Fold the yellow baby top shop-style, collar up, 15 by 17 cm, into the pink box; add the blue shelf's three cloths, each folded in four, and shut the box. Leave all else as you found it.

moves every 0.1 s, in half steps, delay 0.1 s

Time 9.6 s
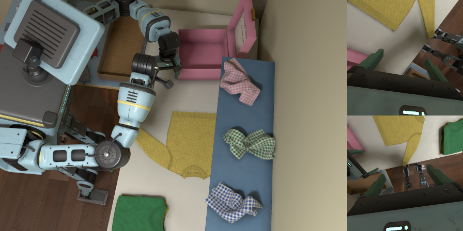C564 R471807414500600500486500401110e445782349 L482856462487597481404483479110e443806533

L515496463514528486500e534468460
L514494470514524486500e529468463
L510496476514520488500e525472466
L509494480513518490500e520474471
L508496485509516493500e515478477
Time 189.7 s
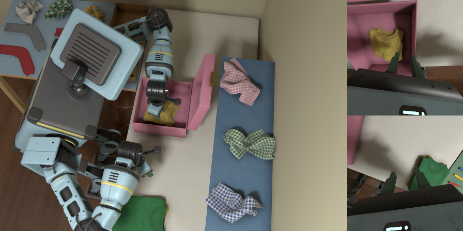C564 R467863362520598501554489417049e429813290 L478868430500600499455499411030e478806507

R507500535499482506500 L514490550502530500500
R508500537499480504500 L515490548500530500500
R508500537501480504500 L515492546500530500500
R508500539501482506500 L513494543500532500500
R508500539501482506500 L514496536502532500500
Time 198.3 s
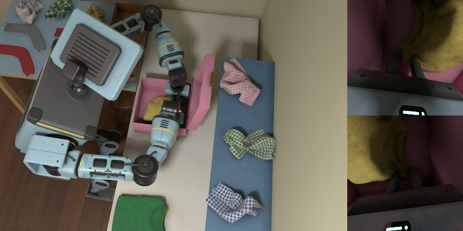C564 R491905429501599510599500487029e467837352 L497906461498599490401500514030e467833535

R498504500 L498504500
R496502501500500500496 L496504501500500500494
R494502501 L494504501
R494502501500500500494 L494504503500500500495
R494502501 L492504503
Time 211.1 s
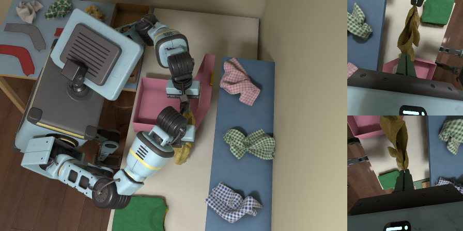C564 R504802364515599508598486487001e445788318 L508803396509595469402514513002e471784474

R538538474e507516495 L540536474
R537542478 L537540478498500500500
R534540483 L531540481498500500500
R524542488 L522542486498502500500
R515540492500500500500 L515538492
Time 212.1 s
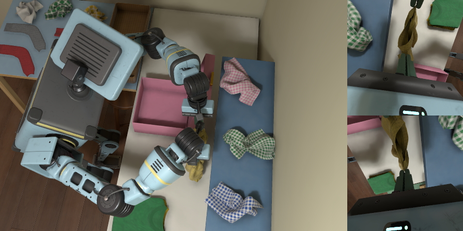C564 R514822357514599509598487487001e448798314 L519823389507594466402513514002e476795470

R494538499501500504500e496510488 L496540501501500504500
R488538502501500504500 L490538502501500504500
R482540503501500504500 L482540503503500504500
R474540504501500504500 L472540504503500504500
R464538503501500506500 L464542505503500506500
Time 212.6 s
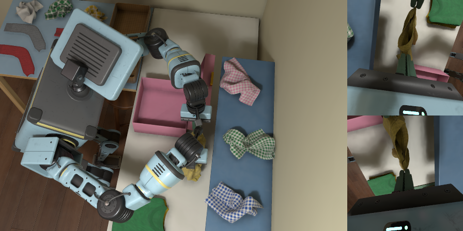C564 R511834358510599509599491487001e446804309 L516835389504594467401509514002e479801474

R456540505 L457542509503500506500
R454540505501500504500 L455542509503500504500e506508525
R455544507501500506500 L455544507503500504500
R455546507501500506500 L455544507505500505500
R457550507501500506500 L457550507505500505500
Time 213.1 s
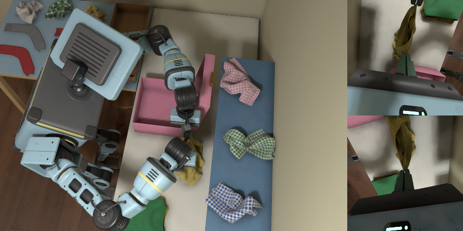C564 R500845359506599509599495487001e442810302 L504846391500595470401505514002e481804481

R458550504503500506500 L458552506505500505500
R458552504501500506500e483520478 L458554506505500505500
R458556504501500506500 L458556506505500505500e503512506
R458558506501500506500 L457558507507500505500e504518501
R457558507501500506500e487534484 L457558507507500505500e504518499
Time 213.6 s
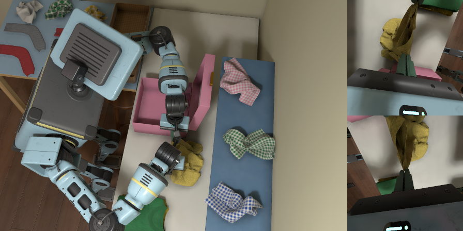C564 R488860361501599510599501487001e438816297 L492861393496597474401500513002e482810483

R456556505501500506500 L456558505505500505500
R458554504501500506500 L460554506505500505500
R474532504 L476530504
R492510501500500502500 L492510501
R500500500 L498502500500500502500
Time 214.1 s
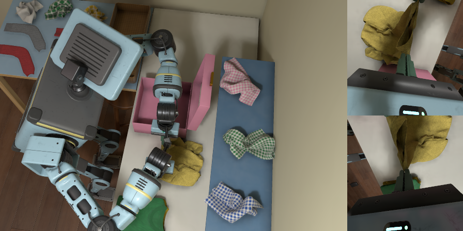C564 R479872362497599511599504487001e436822294 L483873394493597478401496513002e483813482

L500500500
hold
hold
hold
R484518502500500502500 L482520503502500502500
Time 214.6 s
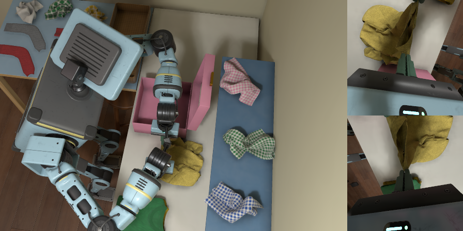C564 R479872362497599511599505487001e436822294 L483873394492597478401495513002e483814482

R466538505501500504500 L464538505505500503500
R456544505501500506500 L458544506505500505500
R456540505501500506500 L458540506505502505500
R458538506501500506500 L458538506505502505500e501508492
R458536506501500506500 L458536506507500503500e500506488
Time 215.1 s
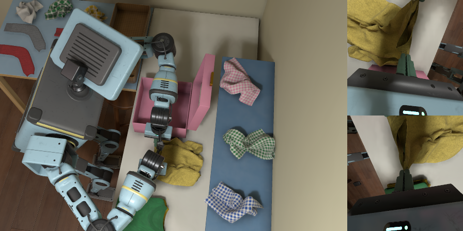C564 R469881363493599512599509487001e433826292 L474882395488598482401491514002e483818481

R458534504 L458534506507500503500e500510490
R458534504501500504500 L458534504505500505500
R458532504501500506500 L458532504505500505500
R460532506501500506500 L460532506505502503500
R462528506501500506500 L462528506505502503500
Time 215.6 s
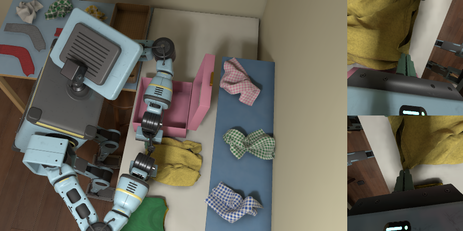C564 R457891365488599512598514487001e430831290 L461892397485598488402487514002e483821477

R462526506e493508495 L464526505507500505500
R464522503501500504500 L464524505507500505500
R468520503501500506500 L467522507505500505500
R468520503501500508500 L469518507503500506500e498506488
R468520505501500506500 L468518505501500506500
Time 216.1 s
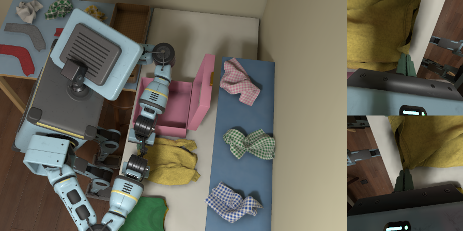C564 R449897366484598513598518487001e428833289 L453898398481598492402482513002e483825475

R468516505501500506500 L468518503501500506500
R470514505501500506500 L470516505501500506500
R474512504501500506500 L474512504501500506500
R480510503501500506500 L480508503501500506500
R490506502 L488506502
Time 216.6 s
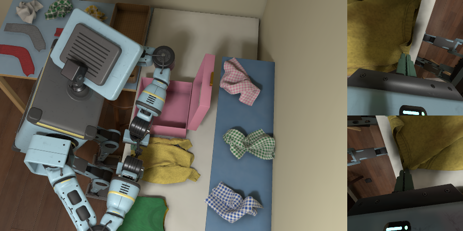C564 R440901367479597514596523487001e427837288 L445902399476597493404477513002e483828473

L498502500500500502500
hold
hold
hold
R496500501500500500510 L496500501500500500510
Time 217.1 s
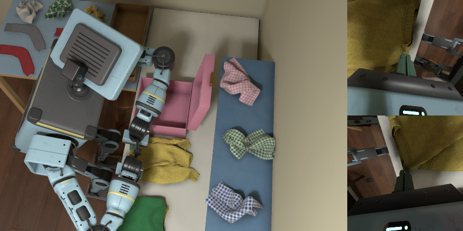C564 R440901367478597514596524487001e427837288 L444902399475597493404476513002e483829473

R494500501500500500518 L492500501500500500518
R490500502 L490500502
R490500502500500502511 L492500501500500500510
R492500501 L492500501
R494498499 L494498501
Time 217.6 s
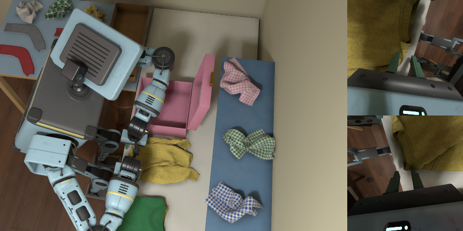C564 R438901368477596514596524487030e426837288 L442902400475597493404476513030e483829473

R498490498500500498500 L498490500
R500478500499500496500 L500480500500500498500
R502464500 L502466502499500496500
R504454497500500498500e500472498 L504456501
R504452497499500496500e502468500 L504452501499500496500e497462507
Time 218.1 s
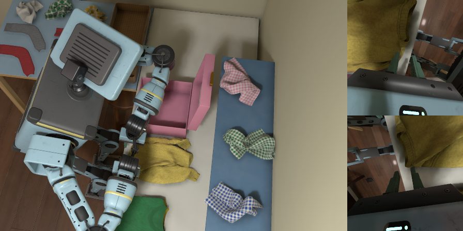C564 R438894367480597514597522487030e426833287 L442895400477597493403478513030e483825473

R506454497497500496500 L506452501499498496500
R509458493497500494500 L514452502503488493500
R514462488495498493503 L527454504506478489500
R519464479495498493500 L540452508508474487500
R524464472495500493500 L550452512508472487500
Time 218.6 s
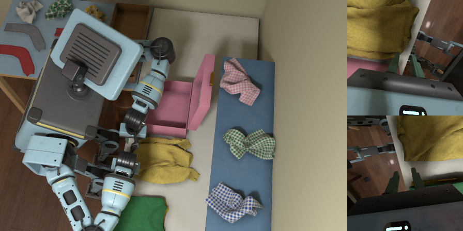C564 R440884365484598511598517487033e425828287 L447884400484598493401484502030e483816474

R529464467495500493500 L555456514508470487500
R531464463493500491504 L555460514508472487500e490452514
R532466461493500491500 L551468514508472487500e489456510
R532470461495500491500 L543480516508472487500
R531474463495500493500 L531490516505470491500
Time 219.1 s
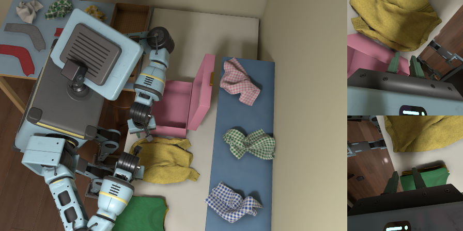C564 R449874355493600505599508486037e419823283 L462873405498600499404498472030e480803479

R529476467493500491503 L524498514501468496500
R524480474493498491500 L521500515500466500500
R517484479495498493500 L519500515500466500500
R508492489497500494500 L517500516500466500500
R503498495 L516500514500468500500
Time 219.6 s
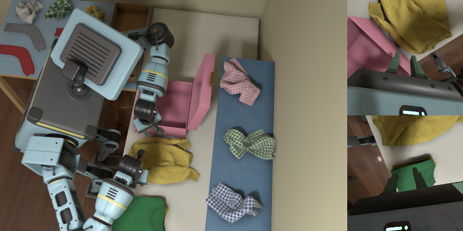C564 R455869348499600500599501487040e416821282 L467873409500600500415500447030e480802482

L517500516500468500500
L515500516500466500500e496490517
L513500516498466500500
L512500514498466498500
L512500514500468498500
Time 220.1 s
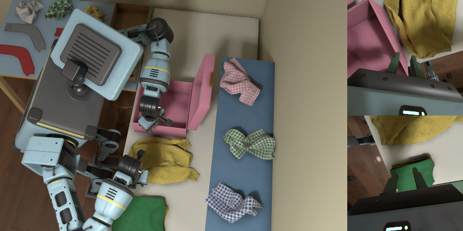C564 R455869348500600500599500487040e416821282 L471873413500600500436499423030e479800487

L510500515500468500500
L510500515500466500500
L510500513500466500500
L507500509500468500500e497492507
L507500509500468500503e495488507
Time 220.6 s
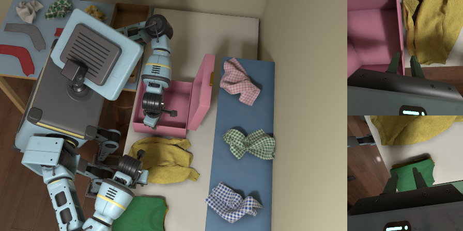C564 R455869348500600500599500487040e416821282 L474873417500600500466500406030e479799491

L507500507500466500500
L505500507500468500500
L503498504500480500500
L500500502
hold
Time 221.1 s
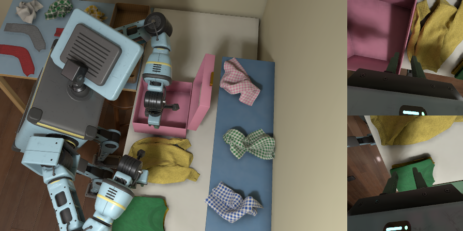C564 R455869348500600500599500487040e416821282 L475873418500600500487500401033e478798492

hold
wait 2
L500512500
L500524500
L500534500
L502538500
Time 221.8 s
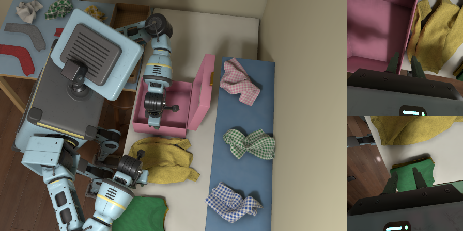C564 R455869348500600500599500487040e416821282 L475877418500600500487500401033e479800491

L500538500
L500536502e505514493
L500528500e503508495
L500520500
L500510500
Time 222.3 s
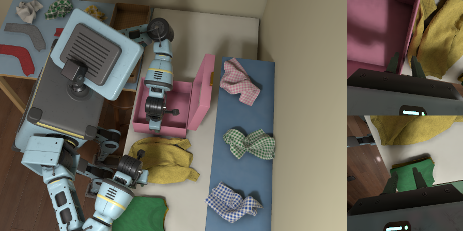C564 R455869348500600500599500487040e416821282 L475886418500600500487500401033e480804490

hold
hold
L500500500500500500493
hold
hold
hold
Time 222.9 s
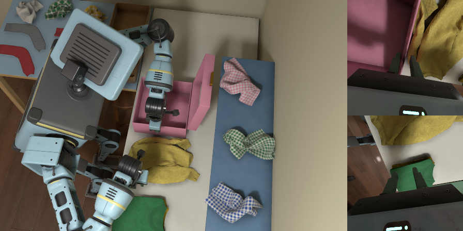C564 R455869348500600500599500487040e416821282 L475886418500600500487500401026e480804490

L500500500500500500494
hold
hold
hold
L500500500500500500494
hold
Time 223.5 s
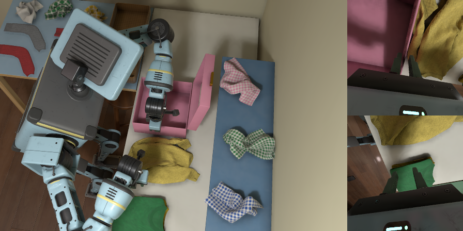C564 R455869348500600500599500487040e416821282 L475886418500600500487500401014e480804490

hold
hold
L500500500500500500495
hold
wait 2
L500500498498500500493
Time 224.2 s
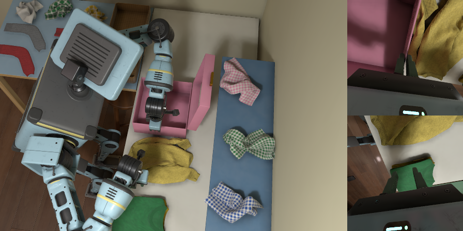C564 R455869348500600500599500487040e416821282 L475886418500600500487500401008e480804490

hold
L500500500
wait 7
L502498510
L503498522
L505500532
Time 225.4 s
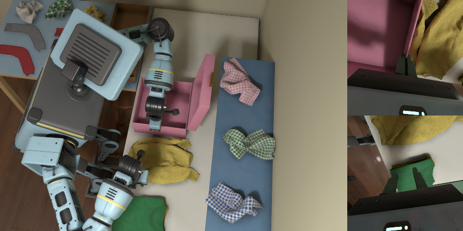C564 R455869348500600500599500487040e416821282 L475886419500600499487499401004e480804491

L505500534502500500500
L505498536
L506498540
L506498542e490490538
L507500543
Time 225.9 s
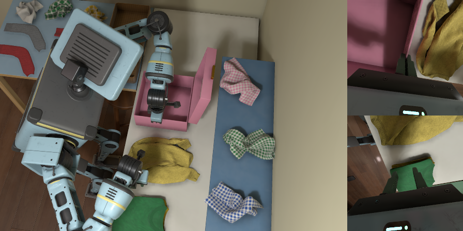C564 R455869348500600500599500487040e416821282 L477886430500600499486499401004e479804503

L507500545
L507498547
L508498549
L508498549
L508500551
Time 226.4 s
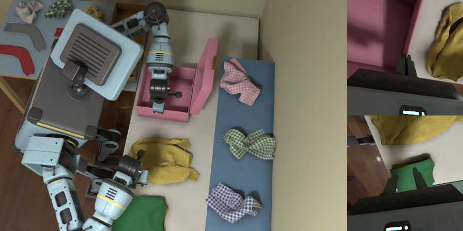C564 R455869348500600500599500487040e416821282 L478886441500600499486499401004e476805513

L508500551
L506498552e476498544
L508498551e474496544
L508498551
L508498551
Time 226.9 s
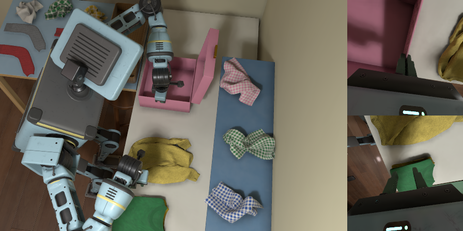C564 R455869348500600500599500487040e416821282 L480886455500600499486499401004e469805526

L508498551
L508500551
L508498549
L507498547
L507498547e469506535
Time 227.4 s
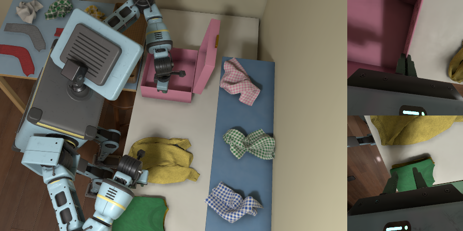C564 R455869348500600500599500487040e416821282 L483886470500600499486499401004e460809540

L509498545e470502531
L511498545
L515498546502496500500
L521498545502494500500
L525498545e477524524
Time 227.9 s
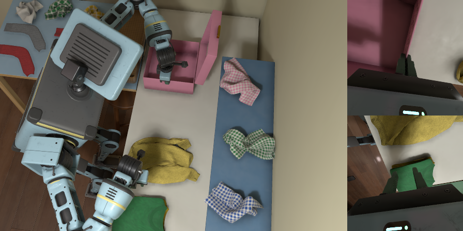C564 R455869348500600500599500487040e416821282 L486886482500600499488499401004e452812548

L529498542502496500500
L530498540502494500500
L531498532
L530498526502496500500
L531498517
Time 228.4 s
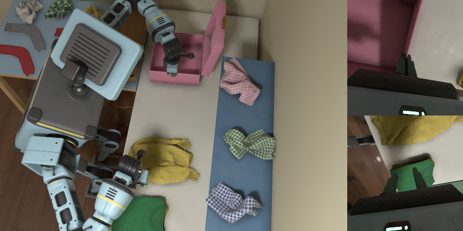C564 R455869348500600500599500487040e416821282 L494886492500600499491499400004e448815552

L532498513502496500500
L536498509
L540498508502498498500
L544498507
L545498505502498498500e521490481
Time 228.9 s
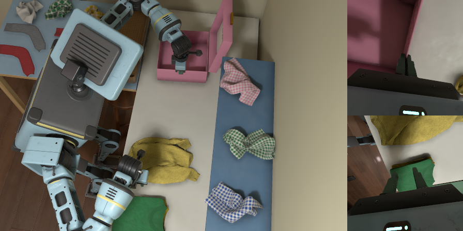C564 R455869348500600500599500487040e416821282 L504886495499600499494499400004e452815549

L545498503
L547496503502498498500
L547496505
L547498503502498498500
L545498501
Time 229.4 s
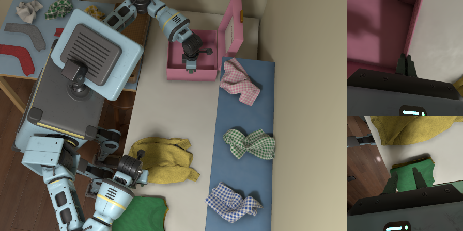C564 R455869348500600500599500487040e416821282 L516886495499600499497499400004e458814543

L541498502
L536496500502500500500
L535496501502498500500
L530498499502498498500e517492479
L524498500502498498500
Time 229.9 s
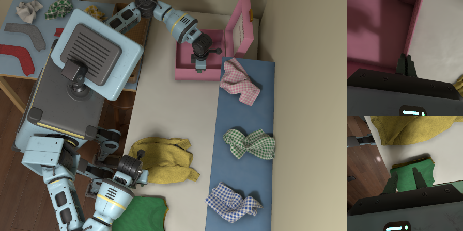C564 R455869348500600500599500487040e416821282 L526886496499600499499499400004e463814537

L516496500
L510500502504498499510
L506498501502498500507
hold
hold
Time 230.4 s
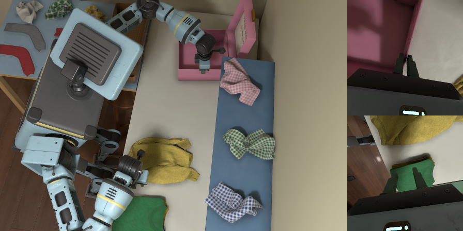C564 R455869348500600500599500487040e416821282 L529886496499600500501500400011e465814535

L498500500500500498510
hold
L500500500
hold
L500500500500502502510
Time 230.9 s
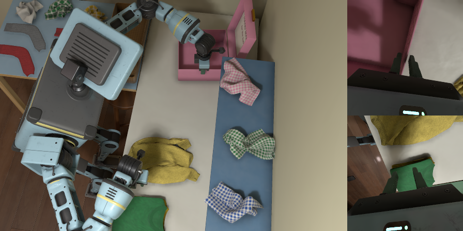C564 R455869348500600500599500487040e416821282 L529886496500600500501500400021e465814536

hold
L500498500500500500500
L500492500
L500482500
L500468500
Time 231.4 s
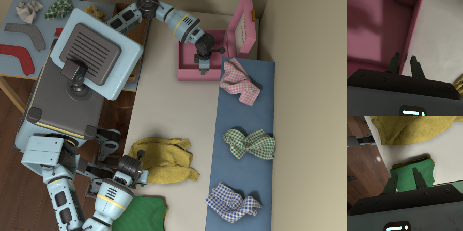C564 R455869348500600500599500487040e416821282 L529885496500600500500500400031e465814536

L500460500
L500472500
hold
hold
hold
L500480500
